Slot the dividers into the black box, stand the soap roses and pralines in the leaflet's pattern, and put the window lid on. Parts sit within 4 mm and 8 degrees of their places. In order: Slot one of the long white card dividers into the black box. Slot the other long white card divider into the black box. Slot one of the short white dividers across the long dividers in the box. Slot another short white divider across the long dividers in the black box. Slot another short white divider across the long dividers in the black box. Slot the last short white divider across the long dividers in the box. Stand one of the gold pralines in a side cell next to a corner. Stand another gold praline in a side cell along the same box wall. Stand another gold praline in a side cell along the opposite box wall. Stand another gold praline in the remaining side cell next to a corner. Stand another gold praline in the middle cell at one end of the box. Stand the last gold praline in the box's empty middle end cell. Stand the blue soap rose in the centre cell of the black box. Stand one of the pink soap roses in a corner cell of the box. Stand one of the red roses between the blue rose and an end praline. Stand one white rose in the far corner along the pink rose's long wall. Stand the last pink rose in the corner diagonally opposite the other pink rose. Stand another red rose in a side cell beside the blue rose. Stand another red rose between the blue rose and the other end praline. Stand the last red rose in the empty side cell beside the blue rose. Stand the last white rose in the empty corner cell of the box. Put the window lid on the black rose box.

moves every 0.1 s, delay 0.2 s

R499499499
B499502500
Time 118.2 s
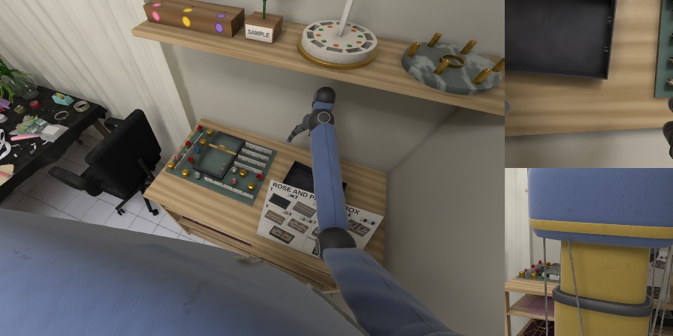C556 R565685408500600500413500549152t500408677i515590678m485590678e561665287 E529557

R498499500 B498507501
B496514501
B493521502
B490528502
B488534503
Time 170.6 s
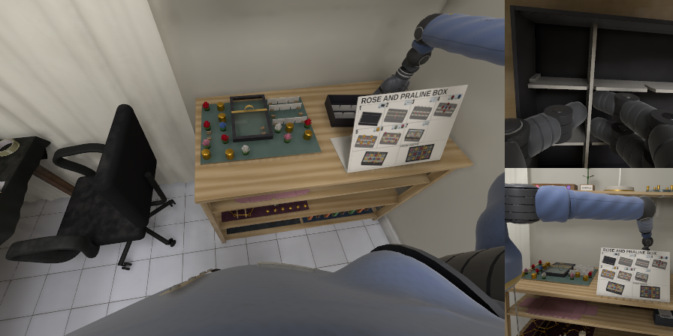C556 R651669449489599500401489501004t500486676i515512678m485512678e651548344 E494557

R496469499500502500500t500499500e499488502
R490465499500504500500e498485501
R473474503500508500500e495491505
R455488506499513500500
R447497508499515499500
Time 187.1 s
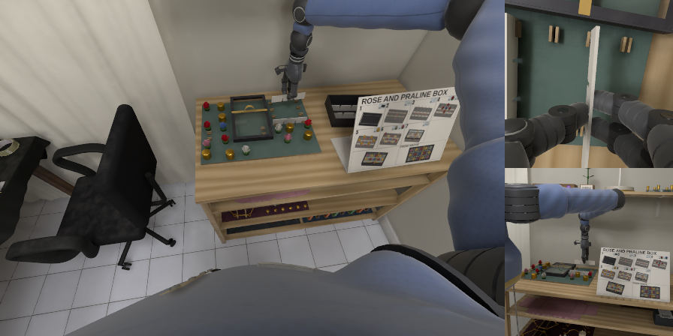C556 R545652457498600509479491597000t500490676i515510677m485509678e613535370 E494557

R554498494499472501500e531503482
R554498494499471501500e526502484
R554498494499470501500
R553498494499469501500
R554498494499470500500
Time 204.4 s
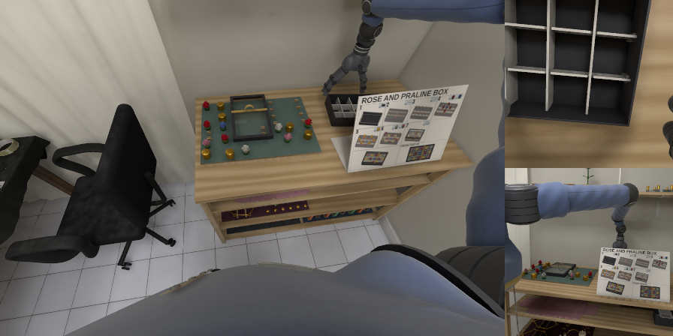C556 R608651463500600500400500498152t500410677i515588678m485588679e629530361 E494557

R474498470t500508500i500489500m500490500
R469498464t500507500i500489500m500489500
R466499460t500506500i500488500m500488500
R464499459t500506500i500489500m500489500e511500492
R464499458499500500500t500507500i500488500m500489500e508500494
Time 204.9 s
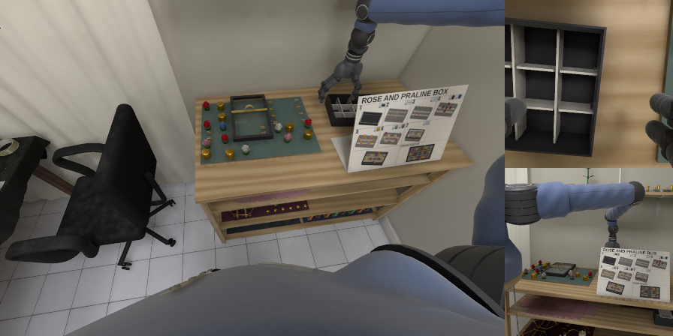C556 R595651448500600501400500498121t500426677i515569678m485570678e637529355 E494557

R463498459t500508500i500488500m500488500e506499495
R464498459t500508500i500488500m500488500
R465498459t500509500i500488498m500488500
R466499461t500509500i500488493m500488494
R470500465t500509499i500488487m500488488
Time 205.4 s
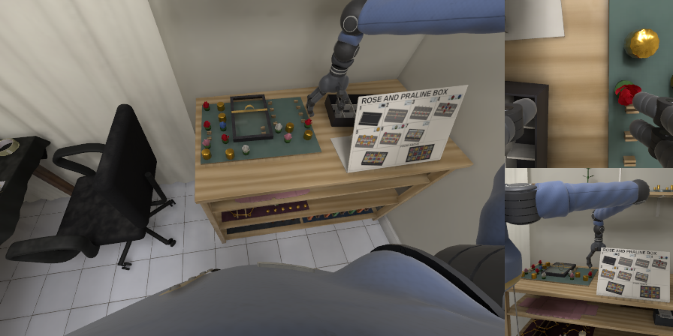C556 R576651426501600501400501498093t500436677i515552678m485552678e643528350 E494557

R475500471t500509500i500488484m500487483e498501502
R482501480t500510498i500489488m500489487
R488502487t500512491i500491494m500491493
R494502493t500512487i500497498m500497498
Rt500512484i500497499m500497499
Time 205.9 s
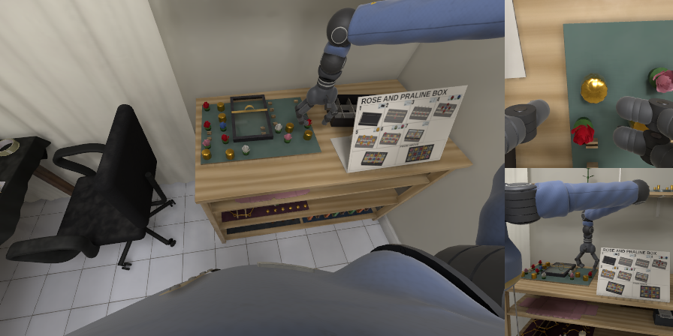C556 R562653411500600500400500498059t500451676i515532661m485533661e643528351 E494557

Rt500511490i500499500
Rt500507497
Rt500501505i500496499m500495499
Rt500497502i500499500m500499500
Rt500500497
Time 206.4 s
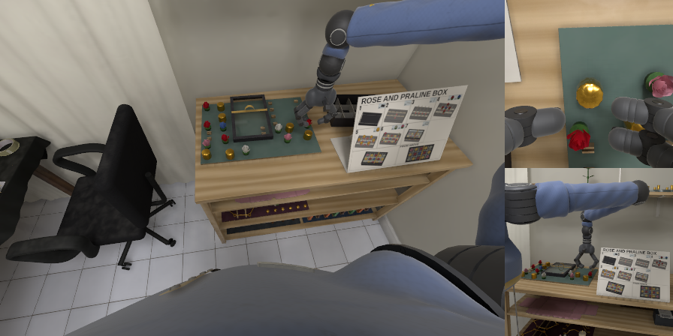C556 R562653410500600500400500498039t500468660i515529660m485529660e642529351 E494557

hold
Rt500503497
Rt500503499i500501500
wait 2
R499506499
R499515498
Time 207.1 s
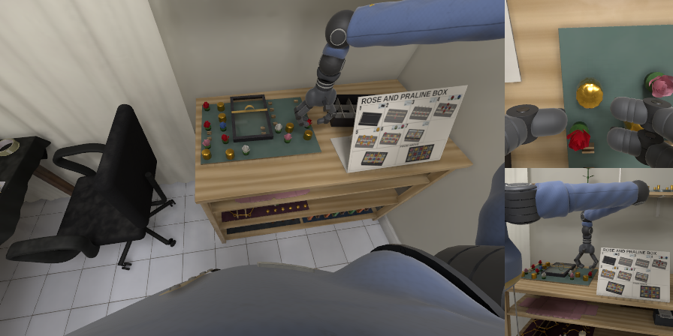C556 R562653410500600500400500498036t500469658i515528660m485528660e642529351 E494557

R498524498
R498528499e498515504
R499523499e497512504
R499514499
R499506499
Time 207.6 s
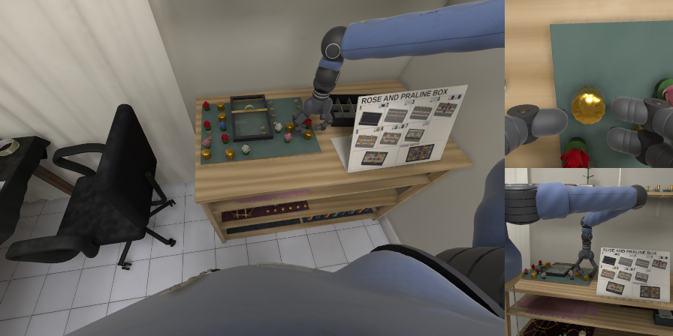C556 R561665410500600499400500498036t500470658i515528660m485528660e641534353 E494557

hold
hold
Rt500504500i500496500m500496500
R499499499t500505500i500495500
Rm500495500
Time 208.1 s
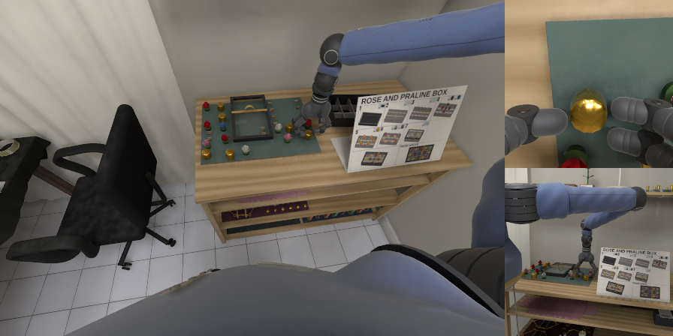C556 R561668410500600500400500498036t500470658i515528660m485528660e640536354 E494557

Rt500503500i500495500m500495500
Rt500502500i500495500m500495500
Rt500503500i500495500m500495500
Rt500499500i500499500m500501500
Rt500501499i500499499m500499499
Rt500503497i500498498m500498498
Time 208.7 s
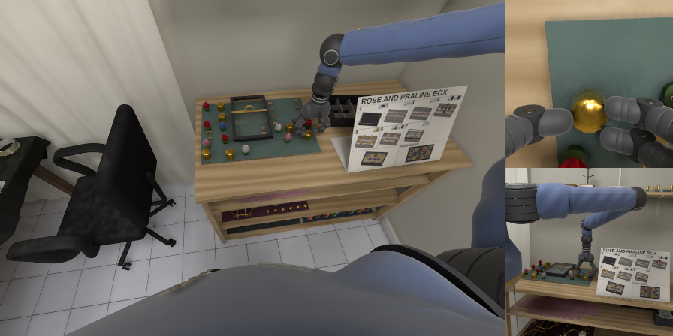C556 R561668410500600500400500498025t500474659i515522661m485521660e640536354 E494557

hold
Rt500502499
Rt500504499i500497499m500497499
hold
hold
R499490499
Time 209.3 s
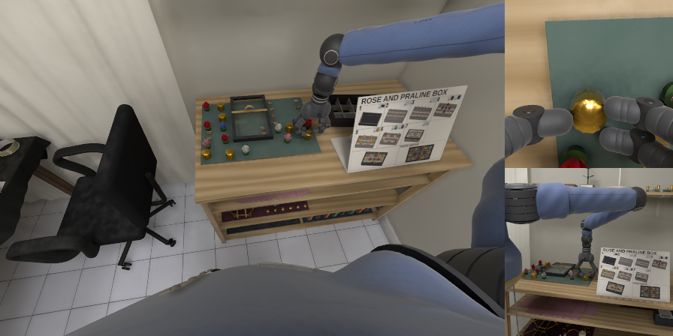C556 R561668410500600500400500498025t500474658i515522660m485521659e640536354 E494557

R499481499
R499472499
R501466501500501500500e505486494
R513471510e506486493
R526480521500502500500i500496498e506490493
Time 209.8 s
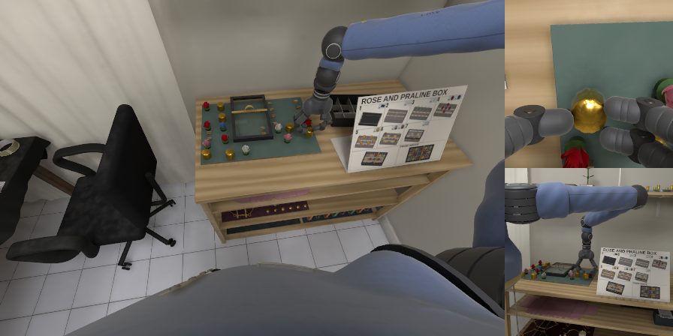C556 R561661410500600500400500498024t500475659i515522660m485521660e642533352 E494557

R534490527500503500500t500504498m500496499e508498493
R537495530e505503496
R540498528500502499500t500505498i500495499e504503497
R540498525500503499500e505503496
R543498522500503499500e506503495
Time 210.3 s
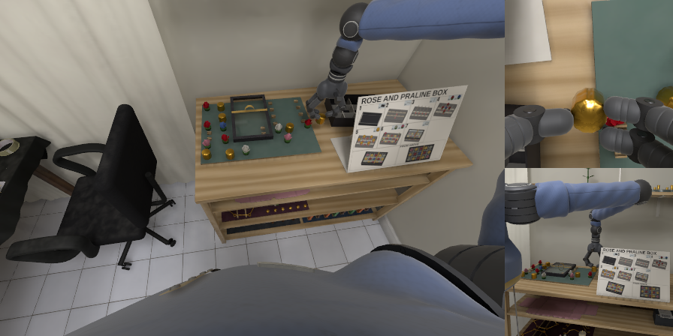C556 R576652422499600500400499502024t500475659i515522660m485521660e646528348 E494557

R544498518501503499500i500495498e507503494
R545498513501503500500e510505492
R545499509501502499500e511506491
R538500506501502499500e508504493
R530502504e505505496
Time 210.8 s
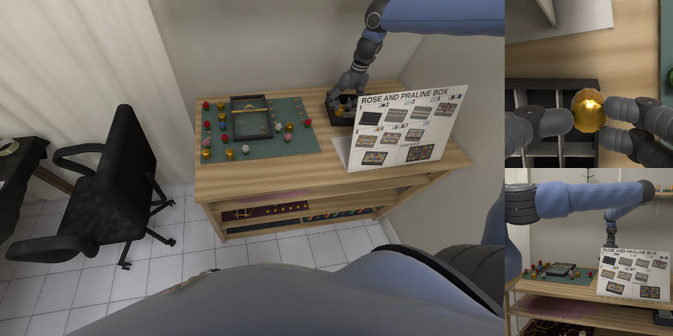C556 R600652433499600499400499507024t500475659i515522661m485521660e650529344 E494557

R520503503e502506499
R510504501e500506501
R504502499e499505502
Re498501502
hold
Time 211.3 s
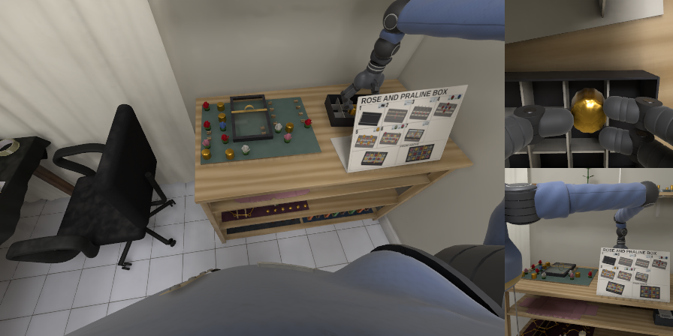C556 R615654436500600500400500509024t500475659i515522661m485521660e653531341 E494557

hold
R499504500
R499511500
R499516499
R498517499
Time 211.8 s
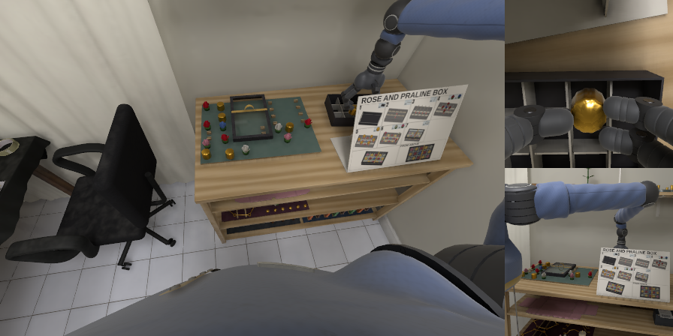C556 R616655436500600500400500509024t500475659i515522661m485521660e653531341 E494557

R499517499
R499515499
R499510499
R499506499
R500502499
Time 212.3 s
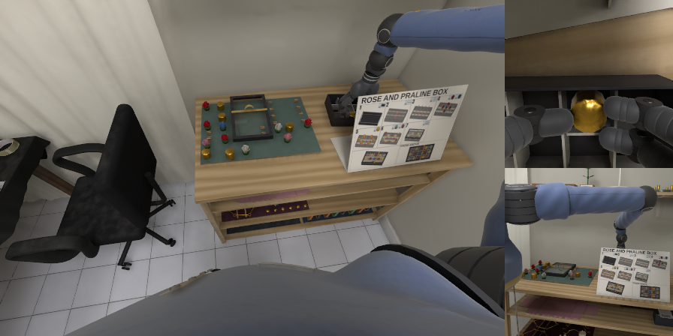C556 R615665436500600500400500509024t500475659i515522661m485521660e652536343 E494557

hold
hold
hold
R499498499500501500500t500503499i500498499m500498499
Rt500499500i500499500m500499500
